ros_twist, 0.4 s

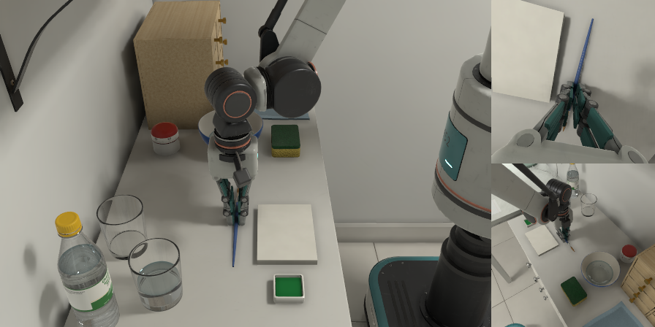R 624 239 20, 0 0 -100, 100 0 0, 8. Camera 567 948 647, 4 -81 -59, -100 -3 -3

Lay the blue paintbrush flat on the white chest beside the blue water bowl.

twist: {linear: {x: 0.000, y: 0.000, z: 0.047}, angular: {x: 0.00, y: 0.00, z: 0.00}}
gripper: {position: 0.000}
